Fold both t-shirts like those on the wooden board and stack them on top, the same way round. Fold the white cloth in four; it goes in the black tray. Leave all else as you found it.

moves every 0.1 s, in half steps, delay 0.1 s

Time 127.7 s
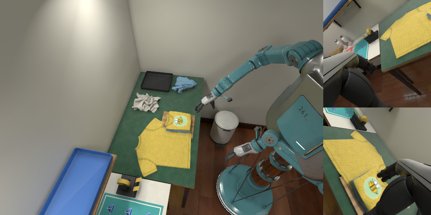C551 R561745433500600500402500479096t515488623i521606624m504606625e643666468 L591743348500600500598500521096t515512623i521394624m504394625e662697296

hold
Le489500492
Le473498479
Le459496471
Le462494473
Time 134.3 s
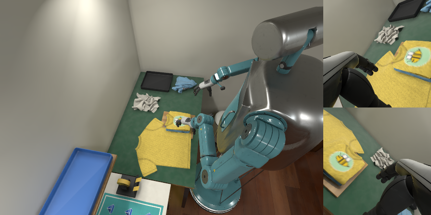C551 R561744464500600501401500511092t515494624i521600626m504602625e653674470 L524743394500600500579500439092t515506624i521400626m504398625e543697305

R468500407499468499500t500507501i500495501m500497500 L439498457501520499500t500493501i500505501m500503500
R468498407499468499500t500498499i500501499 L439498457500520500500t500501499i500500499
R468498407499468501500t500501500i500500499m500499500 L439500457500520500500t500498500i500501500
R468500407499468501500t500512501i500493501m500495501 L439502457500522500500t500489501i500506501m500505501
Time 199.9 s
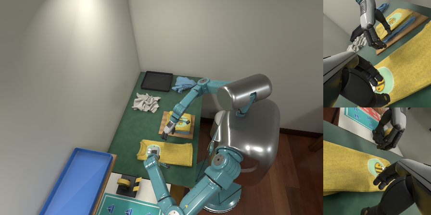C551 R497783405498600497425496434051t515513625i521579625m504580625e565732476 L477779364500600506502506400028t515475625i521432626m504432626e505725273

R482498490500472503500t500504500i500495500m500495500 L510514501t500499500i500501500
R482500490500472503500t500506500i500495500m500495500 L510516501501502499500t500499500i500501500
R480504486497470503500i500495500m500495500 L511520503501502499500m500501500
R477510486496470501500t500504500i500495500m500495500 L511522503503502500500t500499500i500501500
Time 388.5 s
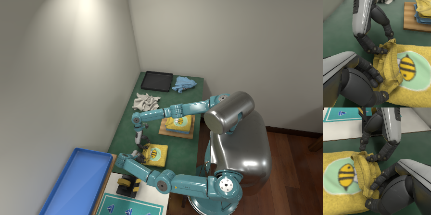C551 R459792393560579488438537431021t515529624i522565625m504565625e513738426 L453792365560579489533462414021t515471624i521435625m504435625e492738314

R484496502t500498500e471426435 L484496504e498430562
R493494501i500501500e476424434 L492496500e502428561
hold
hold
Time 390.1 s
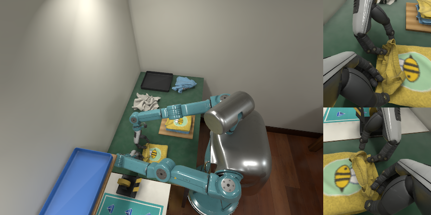C551 R457791393560579488438537431025t515527624i521567625m504567626e508725415 L451792365560579489534462414026t515474624i521433625m504433626e492726325

L480494497503500508500e496514479
L476494493503500511500e494524469
L472492492503500514500e494522466
L470490490506502517500e493524462
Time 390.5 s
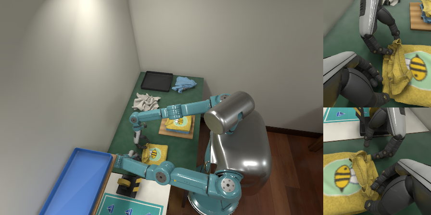C551 R456791393560579488438537431025t515527624i521567625m504567626e508725415 L447791364555583491536466413026t515474624i521433625m504433626e491727322

L469488489507502518500e494526455
R500500500 L472486486506502520500e495530451
L476484485507502521500e498532445
L483482483507504521500e500532441
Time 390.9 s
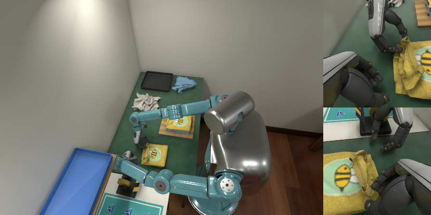C551 R457792393560579488438537431025t515527624i521567625m504567626e508725415 L440788362542590493539475411026t515474624i521433625m504433626e490733313

L491480483506504523500e502530438
L500480483506506523500e507530436
L511480483506508520500e510528436
L521482484506508520500e511526438
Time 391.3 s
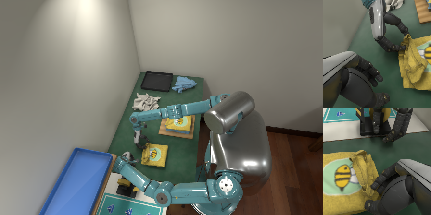C551 R457792393560579488438537431025t515527624i521567625m504567626e509725415 L438784358527596496539485409026t515474624i521433625m504433626e491739300

L528484486504510518500e515524439
L537484486504512516500e517520443
L542486488504512513500e517518446
L547488490504510513500e518514448
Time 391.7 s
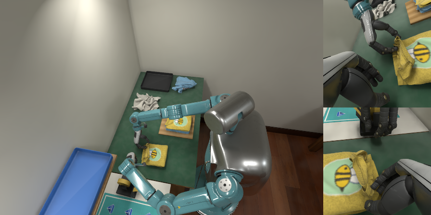C551 R457792393560579488438537431025t515527624i521567625m504567626e508724414 L444781355514599497533493406026t515474624i521433625m504433626e494744287

L548490491503510511500e518512453
L545492491503510508500e517508460
L541494493503510506500e514506469
L537496494501508504500e511504474
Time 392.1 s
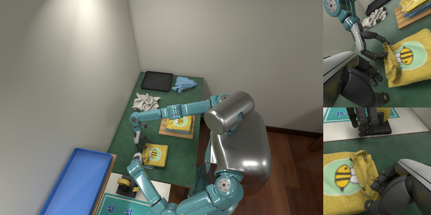C551 R457792393560579488438537431025t515527624i521567625m504567626e508724414 L453779353505600499527497404026t515474624i521433625m504433626e498747277

L530498496500506503500
L517498497
L507498499
hold
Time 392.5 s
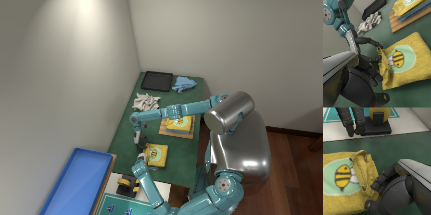C551 R457792393560579488438537431025t515527624i521567625m504567626e508724414 L458778353503600499524498403026t515474624i521433625m504433626e500748273

hold
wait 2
R496498501501500501500
R492498503501498504500
R486496506500498508500
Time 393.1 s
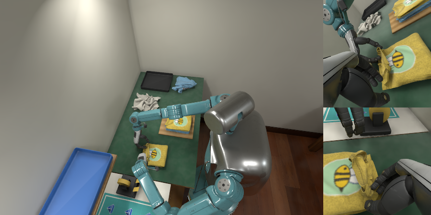C551 R456791394560580489437537431025t515527624i521567625m504567626e508724415 L459778353503600499524498403026t515474624i521433625m504433626e500748273

R482494507500496511500e504516524
R479490507500496514500e507524532
R479490510499496516500e509526537
R479486510499494518500
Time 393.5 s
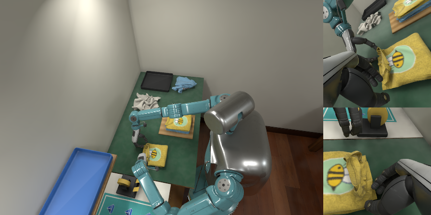C551 R452790395553584490436532430025t515527624i521567625m504567626e509728419 L459778353503600499524498403026t515474624i521433625m504433626e500747273

R482484510500492520500
R486482509500492523500
R490480507500490523500
R499480504500490523500
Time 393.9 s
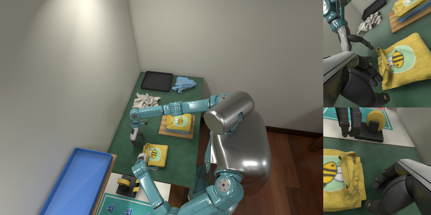C551 R448787397540592493436522426025t515527624i521567625m504567626e512734428 L459778353503600499524498403026t515474624i521433625m504433626e500747273

R507480501500488523500e527528552
R518480501500486523500e529528556
R525480497499486521500e530526552
R534482491500486520500e533526546
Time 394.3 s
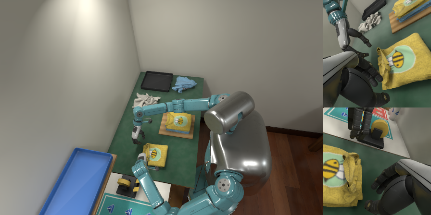C551 R449783398524597497441512420026t515527624i521567625m504567626e517740438 L459778353503600499524498403026t515474624i521433625m504433626e500747273

R541482490500484517500e533522544
R545484488499484516500e531520539
R548488488499486513500e530516538
R549488487500486511500
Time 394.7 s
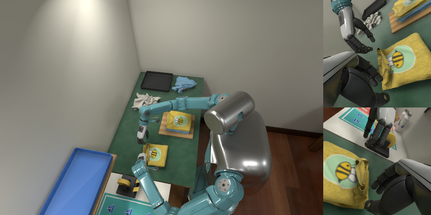C551 R458779396512599498448505415026t515527624i521567625m504567626e524745448 L459778353503600499524498403026t515474624i521433625m504433626e500747273

R547490487500486508500
R542492488499488507500
R534496491500490506500
R527496493499492504500
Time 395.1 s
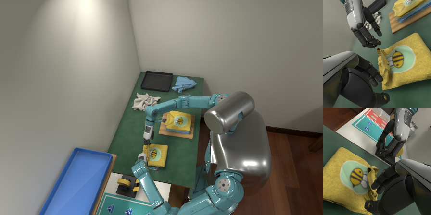C551 R467778393505600499456502410026t515527624i521567625m504567626e529748454 L459778353503600499524498403026t515474624i521433625m504433626e500747273

R518498496
R510498499500498500500
hold
hold
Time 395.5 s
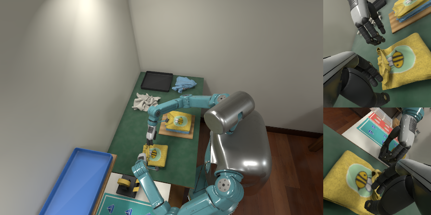C551 R470777392503600499459501409026t515527624i521567625m504567626e531749456 L459778353503600499524498403026t515474624i521433625m504433626e500747273

R497502500
L506502506501502501500
R499504499t500499500 L513504510501504501500
R499508499500500503500 L518506515501506501500
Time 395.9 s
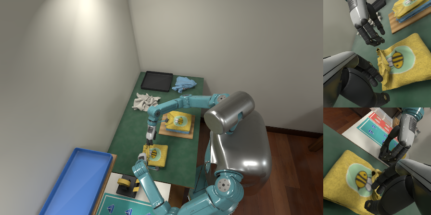C551 R470777393504600499459501409026t515527624i521567625m504567626e531749456 L459778353503600499523499403026t515474624i521433625m504433626e500748273

R497512500 L523510520501506501500
R497516500500500503500 L523512520501506501500
R496518499i500501500m500501500 L521514518500506503500t500501500i500499500m500499500
R494518497501500501500 L518516518500508503500
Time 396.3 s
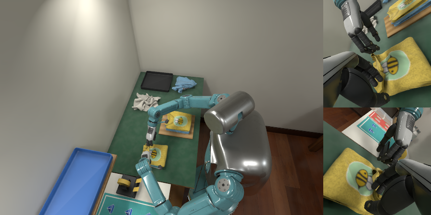C551 R469780392502600499459500409026t515526624i521567625m504567626e532750455 L464780357502600500519500402026t515474624i521433625m504433626e501749274

R496518499501500501500 L517516517501508501500
R496520499500500503500 L514518514500506500500
R496522499 L513520513499506501500
R494526497 L513524513500506503500
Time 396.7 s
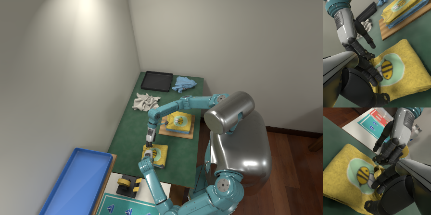C551 R468784392501600500459500409027t515526624i521568625m504568626e532751455 L467784360501600500514500401027t515474624i521432625m504432626e501751276

R493530496 L511528511501504501500
R493530496e500504497 L510528510501504499500
R493528499 L506524508500504500500
R489518500 L497518506
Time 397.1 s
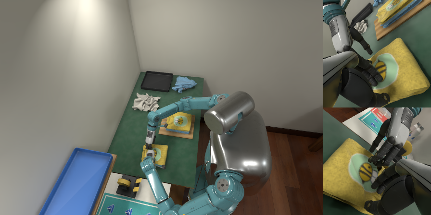C551 R467790391500600500459500409027t515526624i521568625m504568626e533753453 L469790363500600500510500401027t515474624i521432625m504432626e503754277

R484512502 L489510503500502500500
R480506503 L477506503
R477504506 L469504506
R475504506 L465504507
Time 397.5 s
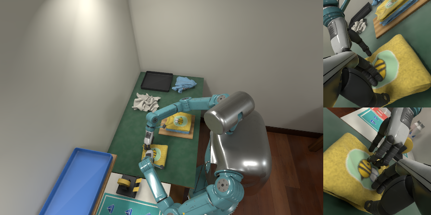C551 R463793392501600500459500409027t515526624i521568625m504568626e531753452 L466792364500600500509500400027t515474624i521432625m504432626e502754279

R473504504 L465504507
R475502503 L468504507
R475502506 L469502506
R475504506 L470502504
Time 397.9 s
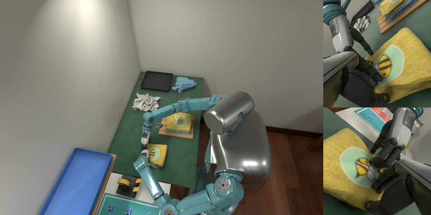C551 R458793393501600499459500409027t515526624i521568625m504568626e528751449 L459793365500600500509500400027t515474624i521432625m504432625e500753283

R475504506 L472504506
R476504504 L472504506
R476502504 L472504506
R473502504501502501500 L469504506
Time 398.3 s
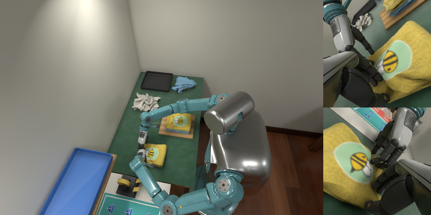C551 R453794394501600499459500409027t515526624i521568625m504568626e525750445 L453793366500600500509500400027t515474624i521432625m504432625e498751287

R470504504 L468504507
R472504506 L469504506
R475502506 L472502506
R480494506 L477494503
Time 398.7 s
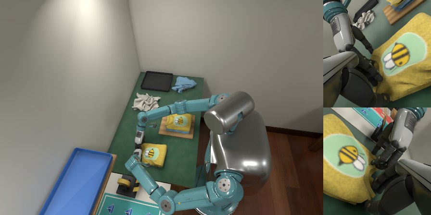C551 R447795395500600500458500409027t515526624i521568625m504568626e522747441 L446794367500600500509500400027t515474624i521432625m504432625e496749293

R486486506 L483488500
R493478507 L490480496
R500476506 L496478493
R504474507 L499478493
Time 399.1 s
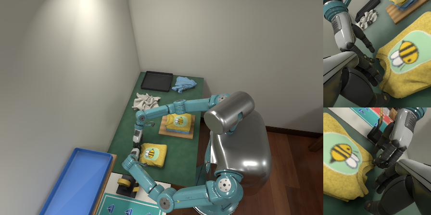C551 R444791396500600500458500409027t515526624i521568625m504568626e519744439 L443791367500600500509500400027t515474624i521432625m504432625e495747295

R509476506 L500478492
R511478506 L504476490
R514478506 L506476489
R520478506 L508478486
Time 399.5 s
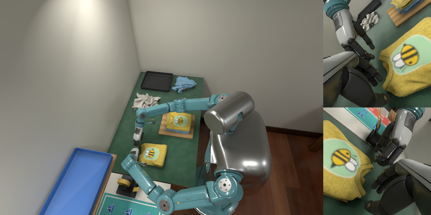C551 R446786397500600500458500409027t515526624i521568625m504568626e520744443 L444787365500600500509500400027t515474624i521432625m504432625e494746293

R524480504i500499500m500499500 L510480484t500499500i500501500m500501500
R527482504 L513482484
R525484503 L513482484
R523488503 L511486489
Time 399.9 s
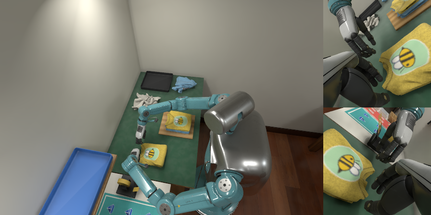C551 R451782398500600500458500409026t515526624i521567625m504567626e523744447 L446782362500600500509500400026t515474624i521433625m504433625e494745288

R518492501 L508492491
R511496500 L507496496
L503500497
hold
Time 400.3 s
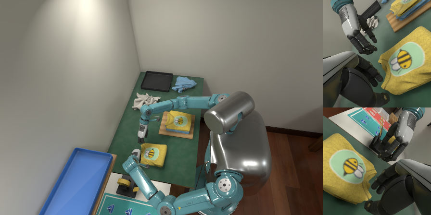C551 R454781398500600500458500409026t515526624i521567625m504567626e525745450 L448780361500600500509500400026t515474624i521433625m504433625e495745286

hold
hold
R504504499497498500500 L506504503503502500500
R510508496494496503500m500501500 L511508506506504500500t500501500m500499500
R514514494492496503500 L517514506508506500500
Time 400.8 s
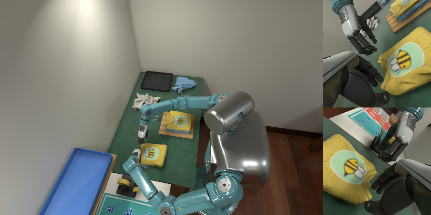C551 R455781398500600499459499409026t515526624i521567625m504567626e526746451 L448781361500600502508502400026t515474624i521433625m504433625e495746285

R516518493490494504500i500501500 L520518506510508501500i500499500
R516522493490494504500 L518524504511508500500
R513526493489494506500 L516526504511508500500
R510528496490494504500 L511528503511506500500
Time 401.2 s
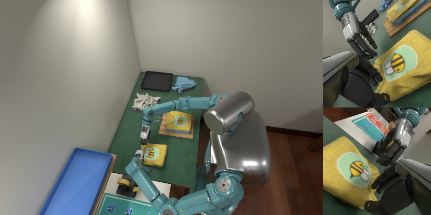C551 R458785396497600492463491408027t515526624i521568625m504568626e529750452 L452785362500600509503509400027t515474624i521432625m504432625e498750284

R507530499492494503500 L510528501508506500500e510512493
R504528499 L506528500
R504528499 L504530499
R503524497 L501524499
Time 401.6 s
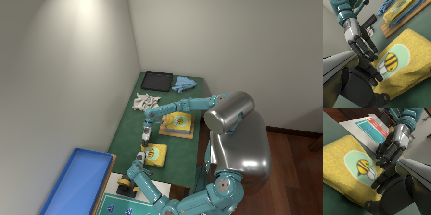C551 R459791396495599487466486407027t515526624i521568625m504568626e532754452 L454791363500599514499514401027t515474624i521432625m504432625e500753282

R501518499 L500518500
R500510500
hold
L500500500
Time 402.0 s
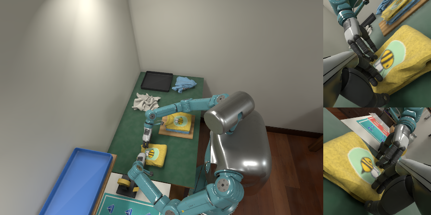C551 R460794395495599487466486407027t515526624i521568625m504568626e533755451 L454794363500599514499514401027t515474624i521432625m504432625e501754283

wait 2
R500502500 L500502500
L500504500
R500504500 L500506500
R499504499 L501506501
R499504499 L500508503
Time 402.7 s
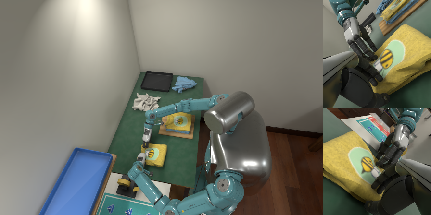C551 R460795395495599487466486407027t515526624i521568625m504568626e533755451 L454795363500599514499514401027t515474624i521432625m504432625e501754283

R500504500 L499508501
L500506500
R500504500 L500504500
L500504500
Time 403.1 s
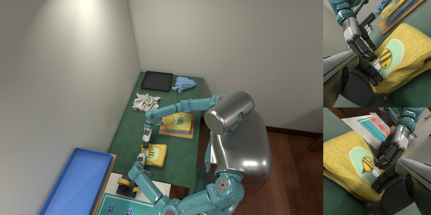C551 R460795395495599487466486407027t515526624i521568625m504568625e533755451 L454796363500599514499514401027t515474624i521432625m504432625e501755283

R499504499 L499506501
R500504500 Lm500499500
hold
hold
hold
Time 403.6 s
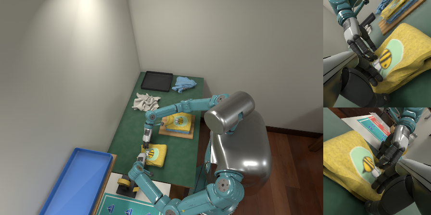C551 R460796395495599487466486407027t515526624i521568625m504568625e533755451 L454796363500599514499514401027t515475624i521432625m504432625e501755283

R500504500
L500506500
R499506499m500501500
Lm500498501
R500506500i501500500 L500508500
R500506500
R500508500 Li500499501
hold
Ri500501500
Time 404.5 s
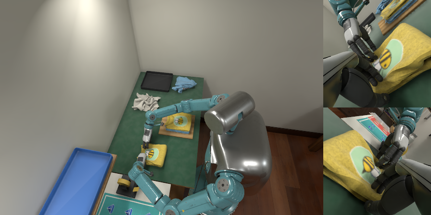C551 R459796395495599486466486407027t515526624i522568625m504568625e533756450 L454796363500599514499514401027t515475624i521432626m504432625e501755283

hold
Li500498500
Rt500501500i500499500m500499500 Lt500498500i500501500m500501501
Rt500506499i499498500 Lt500496499i500504499m500501500
R499506499t501512497i499493498m500497499 L499508501t501492498i500507498m500502499
R499508499t501517495i499490497m500495498 Lt501490498i500508498m500502499
Rt501516495i500489497m500495498 Lt501491498i500507498m500502499
Rt501514495i500490497m500494499 Lt501487496i499510497m500504499
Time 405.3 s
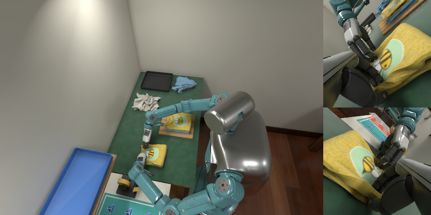C551 R459796395495599486466485407013t516536622i521563624m504565624e533756450 L454797364500599514499514401017t516468623i521437624m504435624e501755284

R501506501t501509497 L500508500t501487496i499511497m500505499
R501508501t501505499i500493499 Lt501491497i499508498
Rt500502500i500495499 Lt500497499i500506499
Rt500499501i500497500m500498501 L500508497t500499500i500504499m500500501
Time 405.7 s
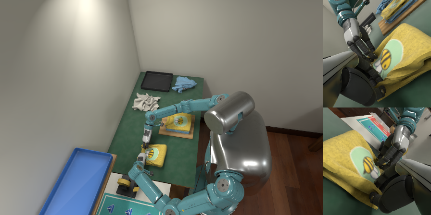C551 R459796394495599486466485407002t517543620i521559624m504562623e533756450 L454797364500599514499514401004t516459621i521442624m504439623e501755284

R500510503t500498501 Lt500500501i500503500
Rt500498501i500498500 L499510499
R501510501t500500501i500497500m500498500 L500510500t500497499i500505499m500501500
R500510500t500506498i500494498m500496499 Lt500491497i500508498m500504500
Rt501510496i500492497m500495498 L500510500t501489496i500509497m500504499
Rt502516493i499488496m500493498 Lt502482492i499514494m500506498
